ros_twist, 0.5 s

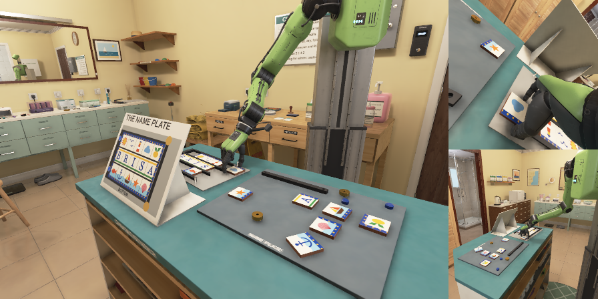R 349 -458 21, -8 -10 -99, 79 -61 0, 42, tips 15 7 125, 15 86 125, 7 44 68, -10 42 61. Base. Camera 1160 -308 367, -93 -21 -32, -21 98 -3

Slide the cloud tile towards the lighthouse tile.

twist: {linear: {x: 0.004, y: 0.016, z: 0.026}, angular: {x: -0.03, y: 0.07, z: 0.01}}
gripper: {position: 0.042}
thumb: {thumb_x: 0.000, thumb_y: 0.000, thumb_z: 0.000}
index: {index_x: 0.000, index_y: 0.000, index_z: 0.000}
middle: {middle_x: 0.000, middle_y: 0.000, middle_z: 0.007}
ring: {ring_x: 0.000, ring_y: -0.001, ring_z: 0.006}
cmd_vel: {linear: {x: 0.000, y: 0.000}, angular: {z: 0.000}}
